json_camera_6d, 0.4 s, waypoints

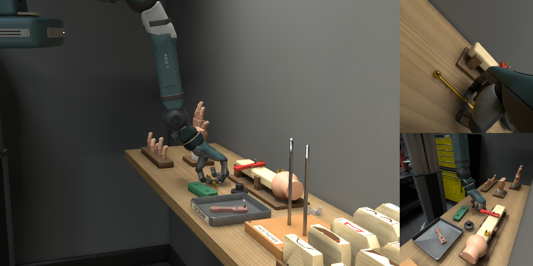R 42 157 1625, 2 99 11, 98 -4 17, 0, tips 18 34 106, 19 55 108, 6 44 68. Camera 458, 0 -98 -19
{"arm": {"position": [0.042, 0.157, 1.625], "rotation": [-0.175, -0.103, 0.979, 0.984, -0.036, 0.172], "gripper": 0.000, "thumb": [0.018, 0.034, 0.106], "index": [0.019, 0.055, 0.108], "middle": [0.006, 0.044, 0.068]}}

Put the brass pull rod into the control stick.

{"arm": {"position": [0.058, 0.117, 1.609], "rotation": [-0.181, -0.072, 0.981, 0.979, -0.106, 0.172], "gripper": 0.000, "thumb": [0.018, 0.039, 0.103], "index": [0.020, 0.049, 0.105], "middle": [0.006, 0.044, 0.065]}}
